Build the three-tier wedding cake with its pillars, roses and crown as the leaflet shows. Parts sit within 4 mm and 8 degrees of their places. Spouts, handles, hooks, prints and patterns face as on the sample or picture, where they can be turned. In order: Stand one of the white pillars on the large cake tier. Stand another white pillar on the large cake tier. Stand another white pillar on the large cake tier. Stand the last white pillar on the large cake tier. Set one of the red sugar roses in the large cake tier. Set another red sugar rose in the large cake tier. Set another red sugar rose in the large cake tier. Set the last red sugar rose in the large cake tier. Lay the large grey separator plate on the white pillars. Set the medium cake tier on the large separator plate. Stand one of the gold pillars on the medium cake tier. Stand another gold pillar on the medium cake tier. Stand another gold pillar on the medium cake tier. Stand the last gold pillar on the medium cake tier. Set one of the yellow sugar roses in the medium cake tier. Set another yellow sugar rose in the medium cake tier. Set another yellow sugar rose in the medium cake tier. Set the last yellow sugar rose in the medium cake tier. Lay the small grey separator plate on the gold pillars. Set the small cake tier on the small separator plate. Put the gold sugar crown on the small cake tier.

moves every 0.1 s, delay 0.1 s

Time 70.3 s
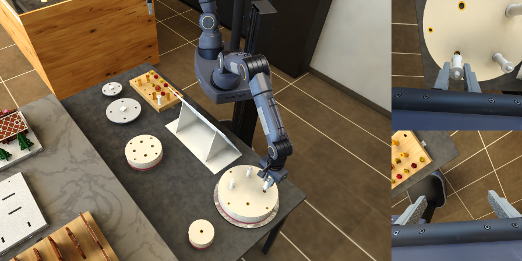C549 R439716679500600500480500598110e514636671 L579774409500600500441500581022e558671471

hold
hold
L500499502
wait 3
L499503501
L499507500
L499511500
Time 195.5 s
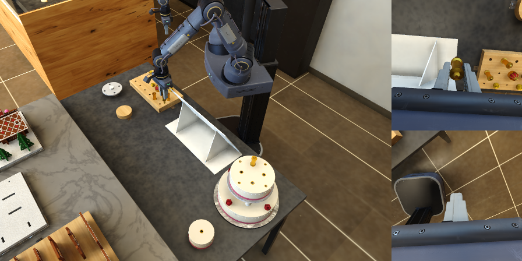C549 R461764691500600500480500598000e510644684 L466756525500600500439500579022e522643535

L533490455
L534490454
L533491455
L534491454
L534491455
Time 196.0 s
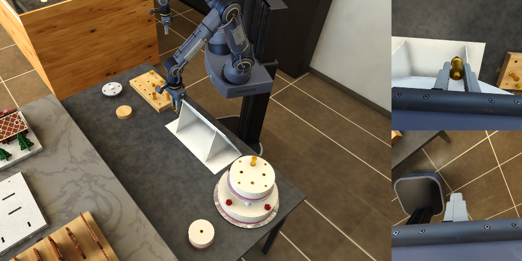C549 R461764691500600500480500598000e510644684 L482751500500600500440500580022e536640525

L534491456
L534492457500501500500
L535492455
L535493456
L535493457
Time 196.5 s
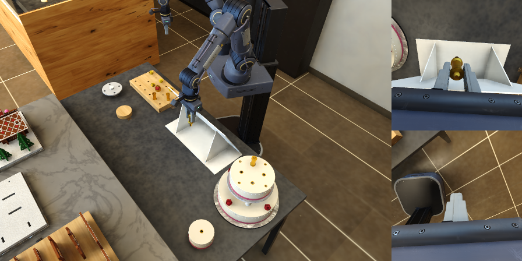C549 R461764691500600500480500598000e510644684 L500747476500600500440500580022e545640519

L536493457
L537494456
L537495457
L536495458
L537495458
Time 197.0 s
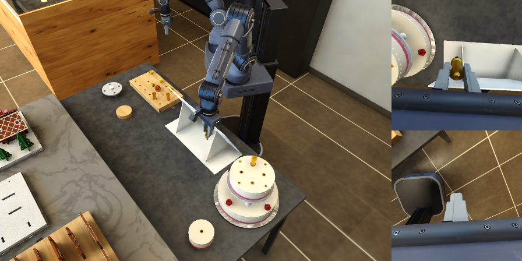C549 R461764691500600500480500598000e510644684 L518744452500600500440500580022e547643512

L537496458
L538497457
L539498458
L538500460499501500500
L536503462
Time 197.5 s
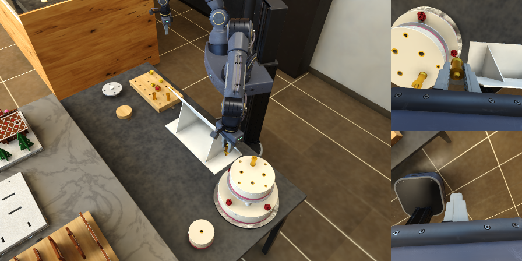C549 R461764691500600500480500598000e510644684 L537742429500600500440500580022e546652500

L531506468
L520509479500500500500
L511507490
L504503497
hold
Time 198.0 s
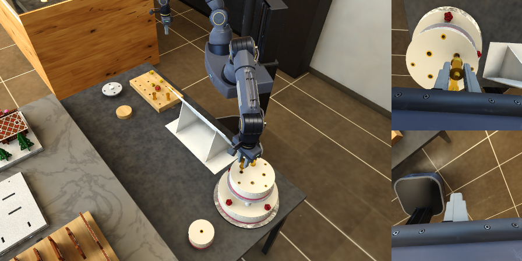C549 R461763690500600500480500598000e510644684 L550746414500600501441500581022e549663488

hold
hold
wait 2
L500499503
hold
hold
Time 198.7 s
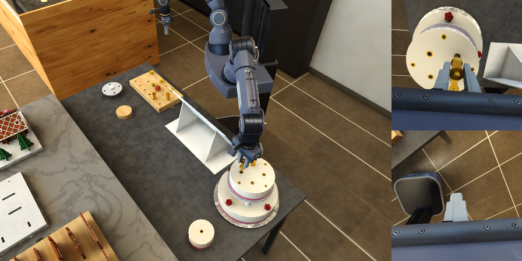C549 R461764690500600500480500598000e510644684 L549746414500600500441500581022e549663488

L501499501
hold
L501500501
L501503500
L501507500
L500511501
L501514501
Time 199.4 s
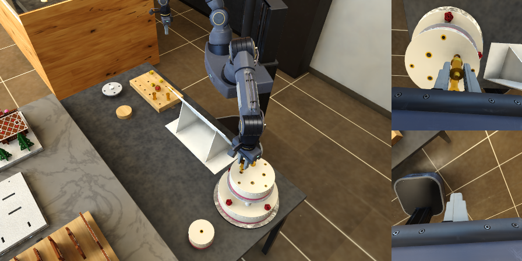C549 R461764691500600500480500598000e510644684 L550748414500600500441500581022e548663488

L501515501
L501516501
L501516501
L501513501
L501509501
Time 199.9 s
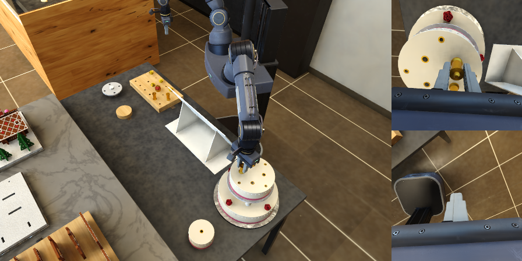C549 R461764691500600500480500598000e510644684 L550754414500600500441500581022e548666487

hold
hold
L501503501500500500513
L501500501500500500517
hold
L501499500
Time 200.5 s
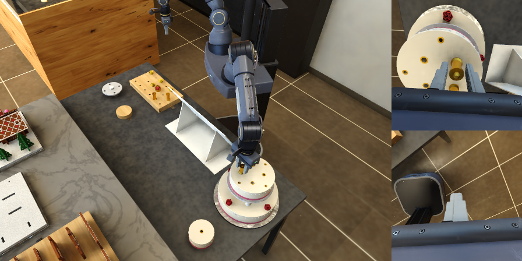C549 R461764691500600500480500598000e510644684 L550755414500600500441500581038e548666486

hold
L501497501
L500490501
L500482501
L501473501
L499467503
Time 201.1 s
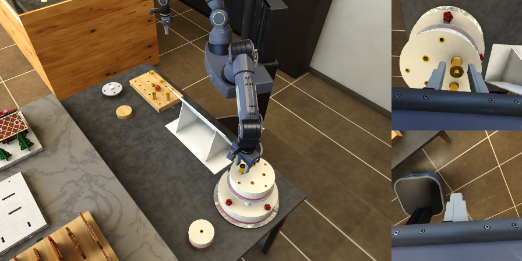C549 R461763690500600500480500598000e510644684 L549752414500600500441500581039e548665487

L487469511
L474475521e490479520
L464483530
L460490535
L459495537
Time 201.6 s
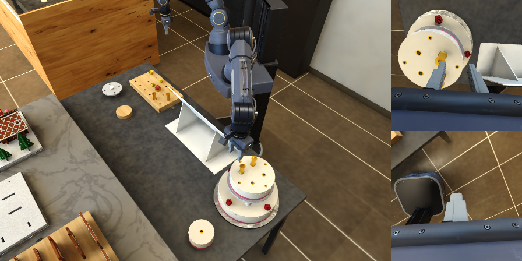C549 R461764691500600500480500598000e509644684 L540738422500600500441500581039e546655496

L457497539
L458499540
L459501540501499500500
L460502541
L460503542
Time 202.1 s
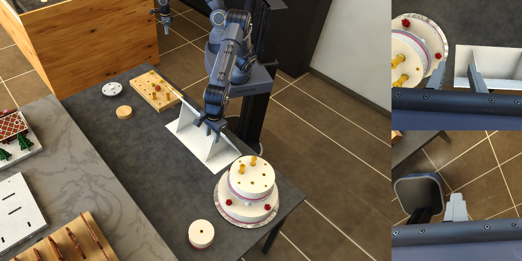C549 R461764691500600500480500598000e510644684 L518737443500600500441500580039e544645509

L462504543
L462506544
L464506543
L465507544
L467508544500499500500
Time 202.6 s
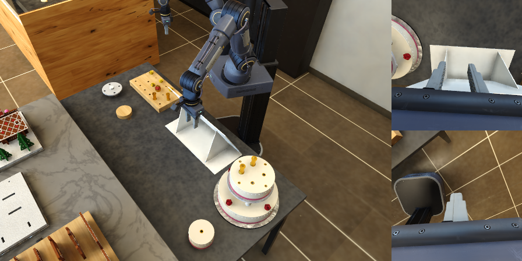C549 R461764691500600500480500598000e510644684 L497740466500600500440500580039e542641517

L467508546
L467509547
L468510547
L471511547
L472511548
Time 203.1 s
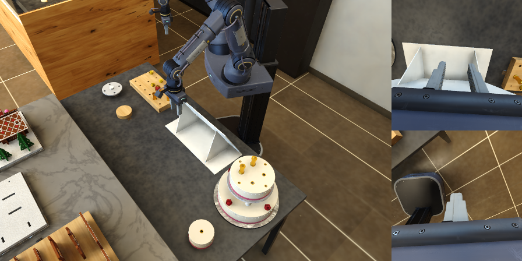C549 R461764691500600500480500598000e510644684 L480745491501600500440501580039e535641523

L472512549
L473513549e475504520
L474514549
L476514549500499501500
L477515549
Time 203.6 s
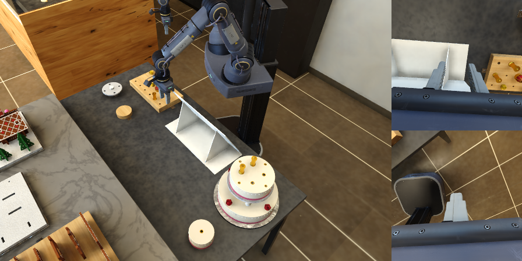C549 R461764691500600500480500598000e510644684 L466752518501600500440501580039e523643533

L478516549
L480518548
L481520549
L482522549
L483523548
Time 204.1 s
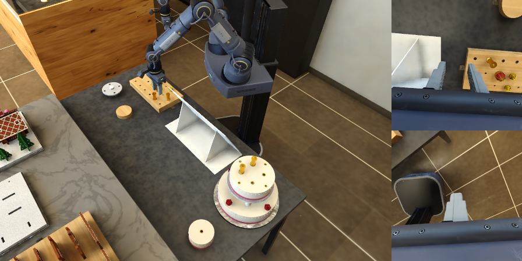C549 R461764691500600500480500598000e510644684 L454762545500600500439500579039e511648546

L484526547
L486530545
L488536539
L491541532
L495543518
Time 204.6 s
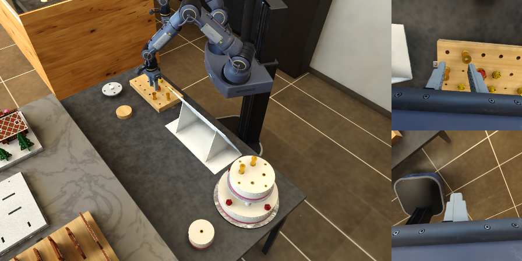C549 R461764691500600500480500598000e510644684 L446777569500600500439501579039e499660562

L499540506
L501533501
L501522499
L501510499
L501503499500499500500
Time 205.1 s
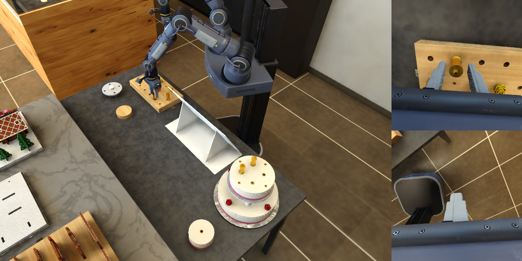C549 R461764691500600500480500598000e510644684 L445796574500600500439500579039e490674567

hold
hold
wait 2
L501499498
L502499498
hold
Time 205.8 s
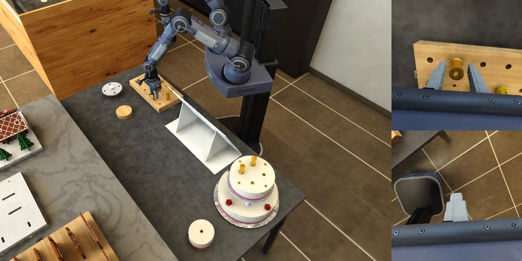C549 R461764691500600500480500598000e510644684 L445797574500600500438500579039e490675567

L501499499
hold
hold
L501499500
L501499500500500500461
hold
L501499500
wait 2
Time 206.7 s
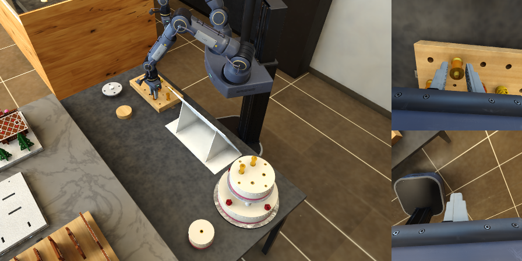C549 R461764691500600500480500598000e510644684 L445797574500600500438501579024e490674567

hold
L501498499
L501492499
L501484499
L501475500
L501469499
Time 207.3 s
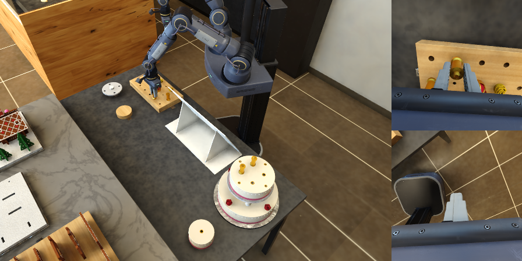C549 R461764691500600500480500598000e510644684 L445794574500600500438500579022e491672567

L503464491
L505463481
L508466468
L511470457500501500500
L514474452
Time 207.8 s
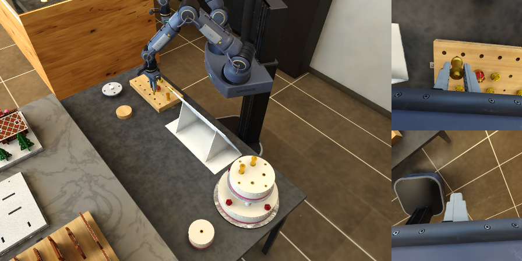C549 R461764691500600500480500598000e510644684 L446776567500600500438500579022e499660560

L515477451
L517479449
L518481448
L519483450
L520483449
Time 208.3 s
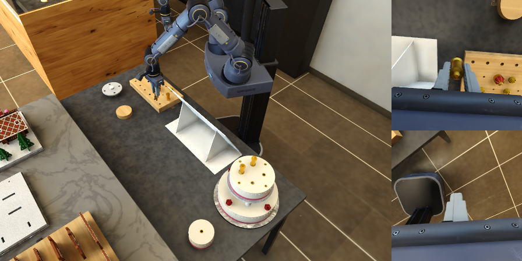C549 R461764691500600500480500598000e510644684 L453764540500600500439500579022e509650544

L521484450
L523485449
L525486450
L526486451500501500500
L527486452
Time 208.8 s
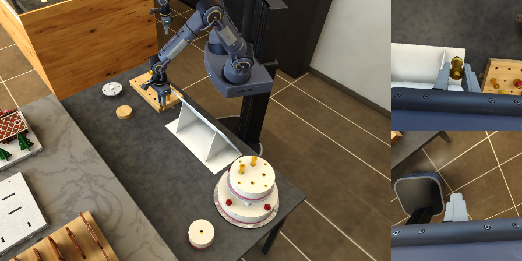C549 R461764691500600500480500598000e510644684 L464756513500600500439500579022e520645530

L528487453
L530488454
L532489455
L533489456
L534489456
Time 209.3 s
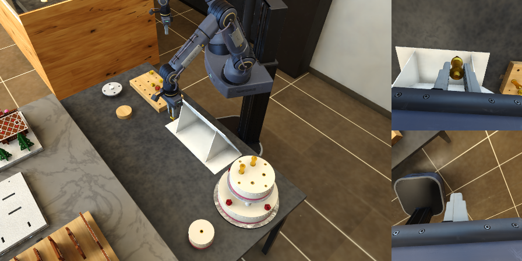C549 R461764691500600500480500598000e510644684 L478750487500600500440500580022e532643520

L536489456
L536490458
L538491459
L539492460
L540492463500501500500
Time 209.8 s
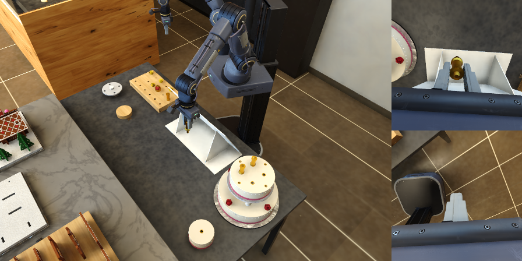C549 R461764691500600500480500598000e510644684 L497744464500600500440500580022e540644514

L542492463
L543493464
L545493464
L546494466
L546495468
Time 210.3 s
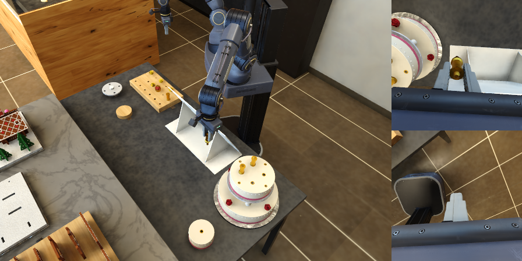C549 R461764691500600500480500598000e509644684 L518741443500600500440500580022e545646507

L547496469
L547497471
L549498472
L550499472
L549500474499501500500
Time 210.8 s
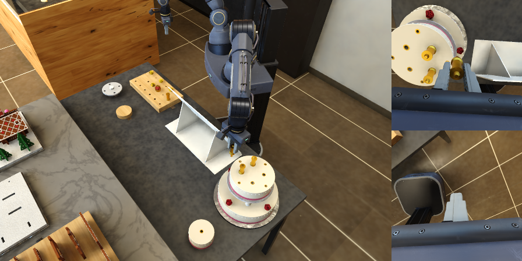C549 R461764691500600500480500598000e509644684 L543739426500600501440500580022e549652498

L550503476
L550507477
L546511480
L532513487
L517513494
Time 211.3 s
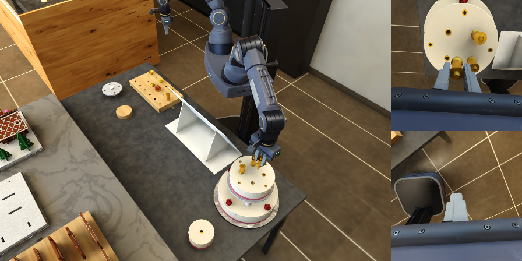C549 R461764691500600500480500598000e509644684 L568742412500600500441500581022e557663487

L507507498
hold
L501499501
hold
hold
